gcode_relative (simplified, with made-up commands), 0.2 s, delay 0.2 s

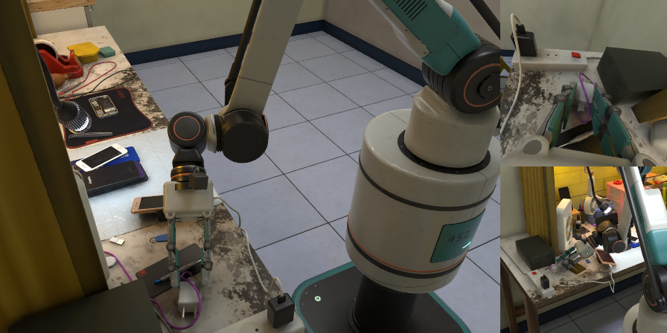R 66 -587 44, 76 -30 -58, -34 -94 4, 34. Camera 542 -707 629, -72 35 -60, 44 90 0

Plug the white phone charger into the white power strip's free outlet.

G91 G1 X5.3 Y1.5 Z9.1 A-9.4 B5.3 C9.6 S0.3
